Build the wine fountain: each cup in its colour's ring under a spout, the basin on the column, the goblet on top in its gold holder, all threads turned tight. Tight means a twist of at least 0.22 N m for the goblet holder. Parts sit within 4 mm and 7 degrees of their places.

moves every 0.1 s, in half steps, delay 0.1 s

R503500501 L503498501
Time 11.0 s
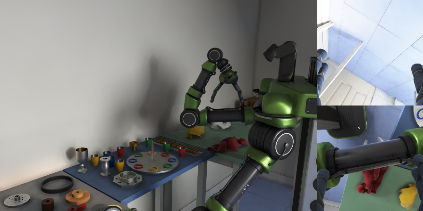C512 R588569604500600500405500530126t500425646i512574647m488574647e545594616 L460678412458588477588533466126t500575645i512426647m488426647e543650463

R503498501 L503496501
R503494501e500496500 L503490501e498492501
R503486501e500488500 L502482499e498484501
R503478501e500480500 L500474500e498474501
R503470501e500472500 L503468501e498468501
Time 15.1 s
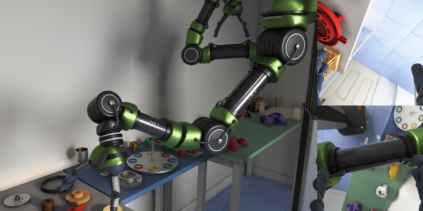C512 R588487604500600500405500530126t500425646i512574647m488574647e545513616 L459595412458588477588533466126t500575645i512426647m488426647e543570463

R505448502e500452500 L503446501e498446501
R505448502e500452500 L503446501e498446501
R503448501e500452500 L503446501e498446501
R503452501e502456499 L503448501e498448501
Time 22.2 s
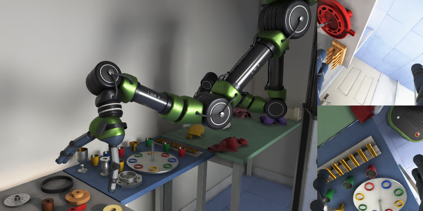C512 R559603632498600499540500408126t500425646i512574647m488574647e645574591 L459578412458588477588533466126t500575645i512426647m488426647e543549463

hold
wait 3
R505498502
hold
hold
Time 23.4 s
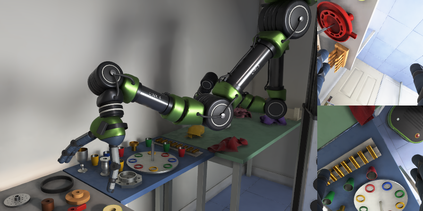C512 R560603633500600500539500408123t500429646i512569647m488569647e645574591 L459578415456588481585534459123t500571646i512431647m488431647e544551465

Rt500511499i500490499m500490499 L539524628494594500500t500489500i500511500m500511500
Rt500511500i500489500m500489500 L556528633490602497500t500489500i500511500m500511500
Rt500512500i500488500m500488500 L575532632487606494500t500489500i500511500m500511500
Rt500513500i500487500m500487500 L588534623484606491500t500489500i500511500m500511500
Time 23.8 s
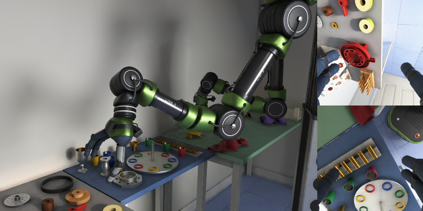C512 R560603633500600500539500408094t500444645i512555646m488555646e645574591 L464582435452587503553532422093t500556646i512446647m488446647e557562473

Rt500512500i500488500m500488500 L602538614478606487500t500489500i500511500m500511500
Rt500501500i500499500m500499500 L610542602473604484500t500489500i500511500m500511500
Rt500510499i500492500m500492500 L618544588470604483500t500489500i500512500m500512500
Rt500504500i500496500m500496500 L622544576470602481500t500497500i500503500m500503500
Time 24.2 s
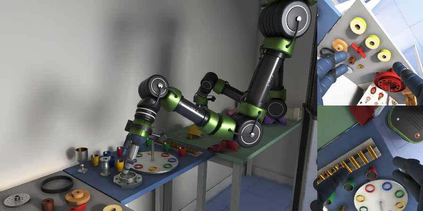C512 R560603633500600500539500408069t500457645i512542647m488542647e645574591 L478588454463591518504522402070t500544646i512457647m488457647e576571482

Rt500505500i500495500m500495500 L624544563467598480500t500485497i500512498m500512498
Rt500509499i500493499m500493499 L621542549464594479500t500497499i500502499m500502499
Rt500520496i500485498m500485498 L609538534467582480500t500485497i500512498m500512498
Rt500499500i500500501m500500501 L592532523472570483500t500503501i500499501m500499501
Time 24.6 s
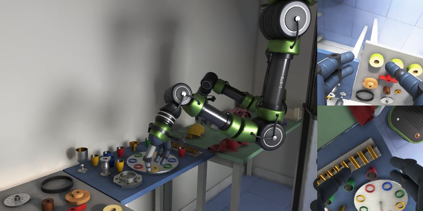C512 R560603633500600500539500408057t500463645i512537646m488537646e644574591 L502597468488598514443504418045t500531644i512469646m488469646e598575488

Ri500504501m500504501 L567524514478552487500
L546516509484536491500
Rt500495501 L525508504492520496500
L513504500
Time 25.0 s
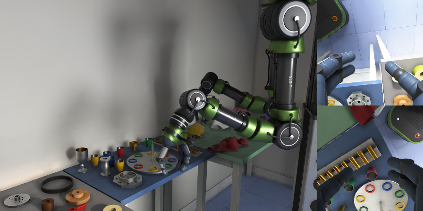C512 R560603633500600500539500408055t500464645i512535647m488535647e644574591 L516602471499600501418500443047t500533645i512469647m488469647e612574490

hold
hold
hold
hold
hold
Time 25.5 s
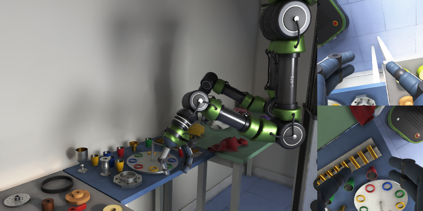C512 R560603633500600500539500408058t500462646i512536647m488536647e644574591 L517602471500600500416500446048t500534645i512468647m488468647e613574490

L504498500
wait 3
B501500499
B508502490
L502498499 B521505475
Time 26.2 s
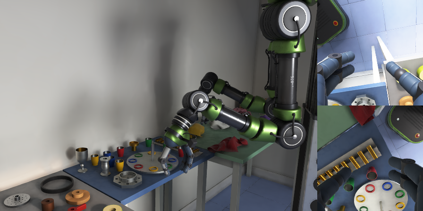C512 R560603633500600500539500408058t500462646i512536647m488536647e644574591 L517602471500600500416500446048t500534645i512468647m488468647e613574490

B535507458
L489504500499500498500 B544508448
B548508444
L495502503 B545508447
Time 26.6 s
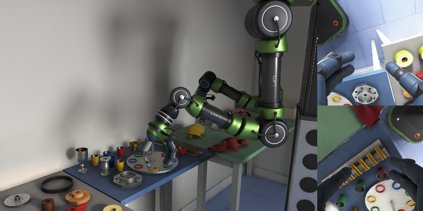C512 R559602642499600500528500404058t500462646i512536647m488536647e637574592 L499602486499600500410499456048t500534645i512468647m488468647e595574495

B536507457
B522505473
B509502488
B510503488
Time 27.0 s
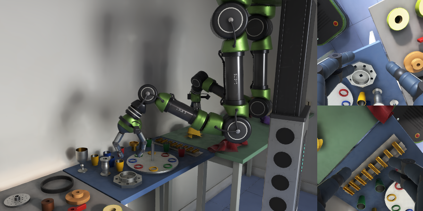C512 R555603655500600500516500401058t500462646i512536647m488536647e629574594 L475603508500600500405500468048t500534645i512468647m488468647e575574503

B522507477
B536511464
B543513458
B543513459
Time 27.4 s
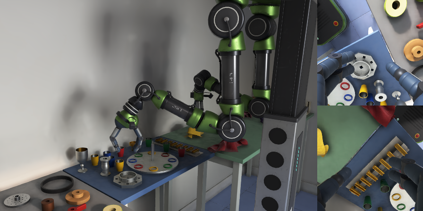C512 R558602659499600500509500400058t500462646i512536647m488536647e623574595 L469601517499600501403499474048t500534645i512468647m488468647e563574508

B535510466
B520506479
hold
hold
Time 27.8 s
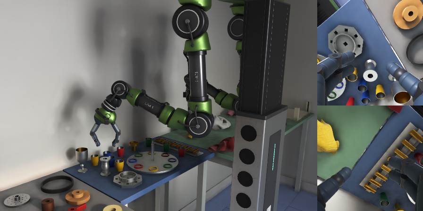C512 R550603670501600500499500400058t500462646i512536647m488536647e614574597 L447604537501600500401501483048t500534645i512468647m488468647e545574517

hold
hold
hold
hold
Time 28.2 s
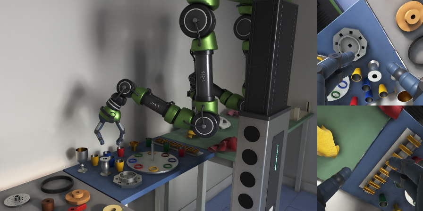C512 R555602668499600500499500400058t500462646i512536647m488536647e614574597 L452601536499600500401499484048t500534645i512468647m488468647e546574516

hold
hold
hold
hold
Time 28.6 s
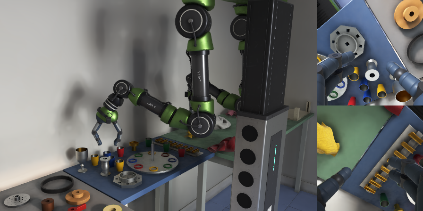C512 R552603669500600500499500400058t500462646i512536647m488536647e614574597 L449602537500600500401500484048t500534645i512468647m488468647e546574517

hold
hold
hold
R501490499e500492500 L501492499e500492500
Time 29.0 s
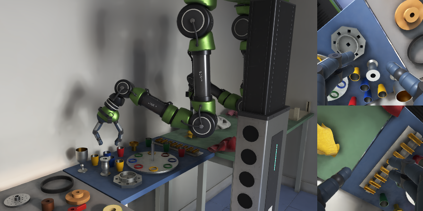C512 R553603669500600500499500400058t500462646i512536647m488536647e614574597 L450602537500600500401500484048t500534645i512468647m488468647e546574517

R503474497e500476500 L503474497e500476500
R503456497e500460500 L503454497e500460500
R503442497e499450501 L504442499e497450500
R501438499e497448503 L501436499e496448501
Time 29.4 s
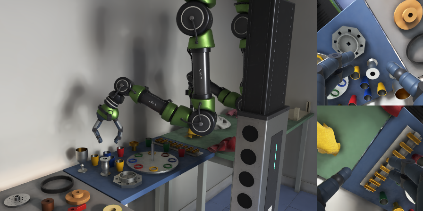C512 R553600669500600500499500400058t500462646i512536647m488536647e614571597 L450600537500600500401500484048t500534645i512468647m488468647e546571517

R501442499e497448503 L501442499e497448500
R501446499e499448501 L500446500e499448501
R503452500e501448499 L501454499e503448500
R503464500e503452497 L503464500e504452499
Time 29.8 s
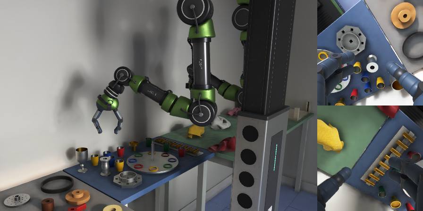C512 R553589669500600500499500400058t500462646i512536647m488536647e614562598 L450588537500600500401500484048t500534645i512468647m488468647e545562517

hold
hold
hold
L501498499
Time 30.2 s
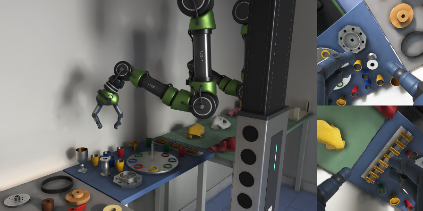C512 R553584669500600500499500400058t500462646i512536647m488536647e614556597 L450584537500600500401500484048t500534645i512468647m488468647e546556517

hold
hold
R495498480500494500500t500501500
R485500459500484500500t500508499i500494499m500494499
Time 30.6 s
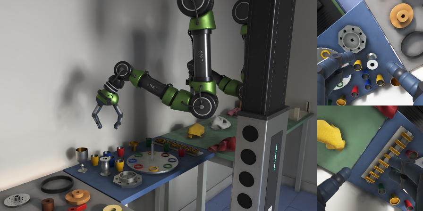C512 R553584669500600500499500400058t500462646i512536647m488536647e614556597 L450584537500600500401500484048t500534645i512468647m488468647e546556517

R473504426500464500500t500503500i500497500m500497500
R461512399500444500500t500508499i500494499m500494499
R453526379500428500500t500517496i500486498m500486498
R451544370500422500500t500499500i500500501m500500501
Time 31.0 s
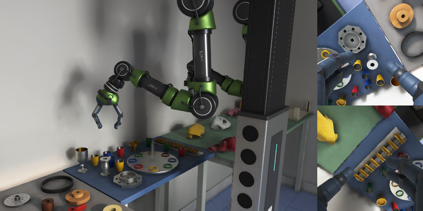C512 R549585661500600500512500401050t500466645i512533646m488533646e619555595 L450584537500600500401500484048t500534645i512468647m488468647e546556517

R451566373499424501500i500503501m500503501
R455586383499430501500
R461610402499440501500t500496501i500503500m500503500
R469626419499452501500
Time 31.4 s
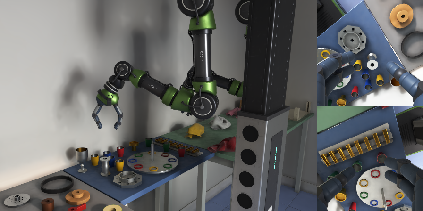C512 R540595637501600501558500419047t500467645i512531647m488531647e630553596 L450584537500600500401500484048t500534645i512468647m488468647e546556517

R479636440497466503500
R487636460497476503500
R493622476499484501500
R497602486499490501500
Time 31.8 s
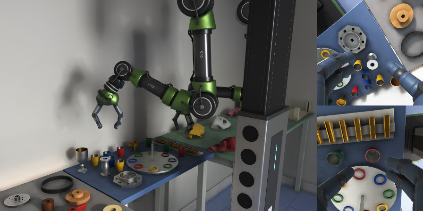C512 R535618626501600501576500435049t500466646i512532647m488532647e632553599 L450584537500600500401500484048t500534645i512468647m488468647e546556517

R499574493
R500552497
R501528499501498501500
hold
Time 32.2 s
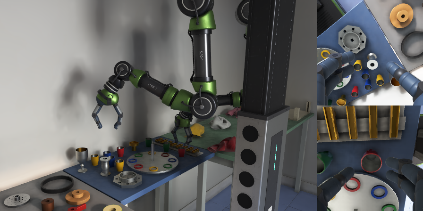C512 R534633624500600500579500438049t500466646i512532647m488532647e630554600 L450584537500600500401500484048t500534645i512468647m488468647e546556517

hold
hold
hold
R501514499
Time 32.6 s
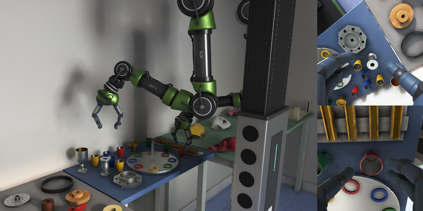C512 R534634624500600501579500439049t500466646i512532647m488532647e630554600 L450584537500600500401500484048t500534645i512468647m488468647e546556517

R502528496t500504500i500496500m500496500
R502534496t500505500i500495500m500495500
R501532499t500505500i500495500m500495500
R501520499t500505500i500495500m500495500
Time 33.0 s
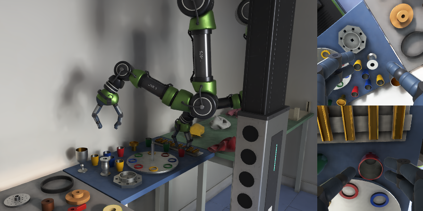C512 R534639623500600501579500439042t500470646i512529647m488529647e629554600 L450584537500600500401500484048t500534645i512468647m488468647e546556517

Rt500505500i500495500m500495500
Rt500505500i500495500m500495500
Rt500501500i500495500m500495500
Rt500502499i500498499m500498499
R501496499t500506498i500496499m500496499
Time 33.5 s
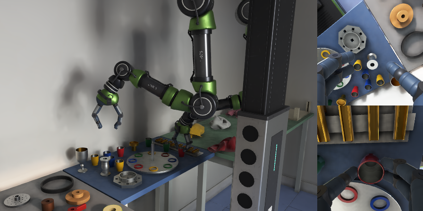C512 R534641623500600501579500439034t500474646i512524647m488525647e628554600 L450584537500600500401500484048t500534645i512468647m488468647e546556517

R502480493499498499500t500511497i500494498m500494498
R499462479499496499500t500511497i500493498m500493498
R487448440500490500500m500492498
R471446400500486500500i500492498
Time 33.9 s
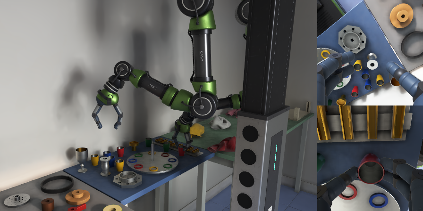C512 R534638622500600500580500440032t500475645i512524647m488524647e629554600 L450584537500600500401500484048t500534645i512468647m488468647e546556517

R445454373500480500500
R420466361499476499500
R394478366499472499500
R377488374499470499500
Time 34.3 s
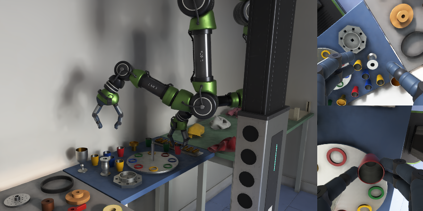C512 R526630603500600501586500449032t500475645i512524647m488524647e624555606 L450584537500600500401500484048t500534645i512468647m488468647e546556517

R360496394499470499500
R351502410499472499500
R351508437499474499500
R361514459499478501500
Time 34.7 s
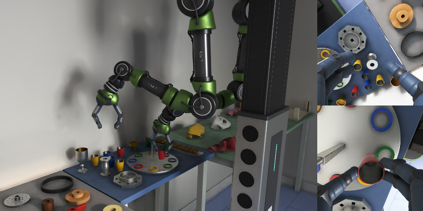C512 R503629584502600501593499464032t500475645i512524647m488524647e600556601 L450584537500600500401500484048t500534645i512468647m488468647e546556517

R386520482499482501500
R415524495499486501500 L503498500
R450524503
R474522505499496501500
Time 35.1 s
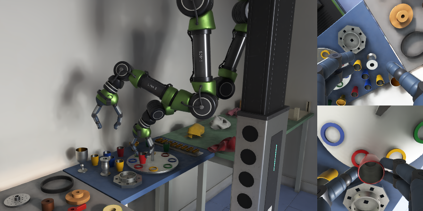C512 R483632578502600501597498475032t500475645i512524647m488524647e577552595 L449584537500600500401500484048t500534645i512468647m488468647e546556517

R493514504
hold
hold
hold
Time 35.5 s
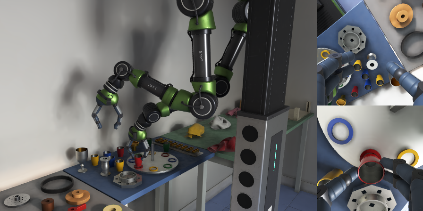C512 R478636579502600500597498478032t500475645i512524647m488524647e573550595 L450584537500600500401500484048t500534645i512468647m488468647e546556517

hold
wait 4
R503500500
R503502500
R503506500
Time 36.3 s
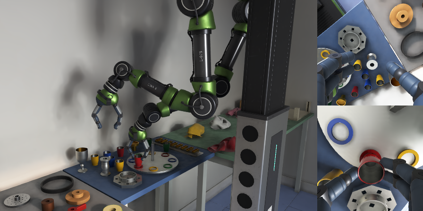C512 R478636579502600500597498478032t500475645i512524647m488524647e573550595 L450584537500600500401500484048t500534645i512468647m488468647e546556517

R503510500
R503512500
hold
R501504499
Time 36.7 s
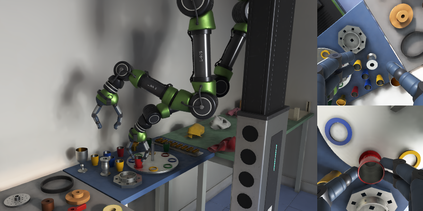C512 R478638579502600500597498478031t500475645i512524647m488524647e572550595 L449584537500600500401500484048t500534645i512468647m488468647e546556517

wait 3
R503500500t500505499i500495499m500495499
R503498500t500501500i500499500m500499500
Rt500499500i500501500m500501500
Rt500498500i500503500m500503500
Rt500497500i500504500m500504500
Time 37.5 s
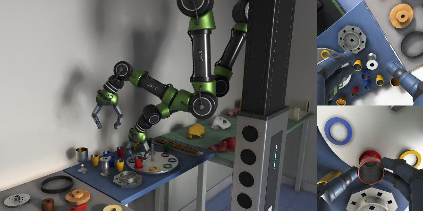C512 R478638579502600500597498478033t500475645i512524647m488525647e572549595 L449584537500600500401500484048t500534645i512468647m488468647e546556517

Rt500494500i500507500m500506500
Ri500505500
hold
Rt500498500i500502500
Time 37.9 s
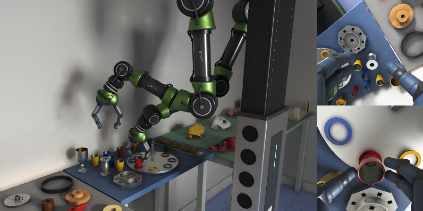C512 R478638579502600500597498478044t500469645i512530647m488530647e572549594 L449584537500600500401500484048t500534645i512468647m488468647e546556517

R503488500t500498500m500501500
R501474501
R497460520501504501500
R493452545500510500500
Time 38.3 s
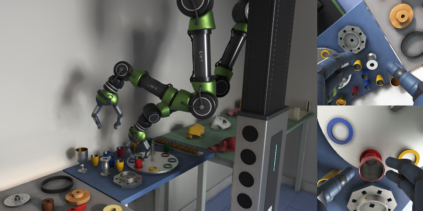C512 R478636579502600500597498478048t500467645i512532647m488532647e572550595 L449584537500600500401500484048t500534645i512468647m488468647e546556517

R490456585500518500500
R490462620500526500500
R495474646501530501500
R502484656501532501500
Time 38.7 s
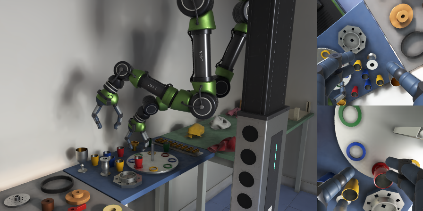C512 R475628594502600500594499467048t500467645i512532647m488532647e574551598 L450584537500600500401500484048t500534645i512468647m488468647e546556517

R511492659501532501500
R516494659501532501500
R523498658501532501500
R528502656501532501500
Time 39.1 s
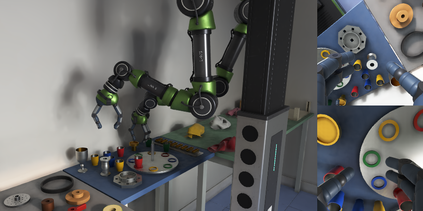C512 R476627619501600500587499451048t500467645i512532647m488532647e575551605 L449584537500600500401500484048t500534645i512468647m488468647e546556517

R536508651501532501500
R541514644501530501500
R541520624501526501500
R539524601501522501500
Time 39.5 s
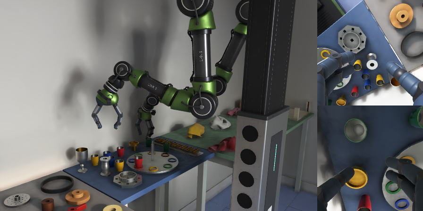C512 R482629648500600499575500434049t500467645i512532647m488532647e576551612 L450584537500600500401500484048t500534645i512468647m488468647e546556517

R532526569501516499500
R523526539501512499500
R514518517
hold
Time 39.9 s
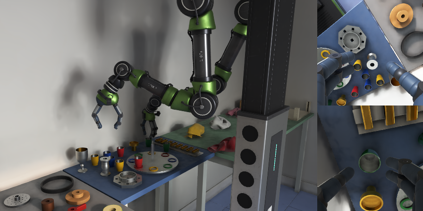C512 R487633660501600500568499427049t500467645i512532647m488532647e576550616 L450584537500600500401500484048t500534645i512468647m488468647e546556517

hold
hold
R499514499
R497528497t500504501i500495500m500495500
R497536497i500494500m500494500
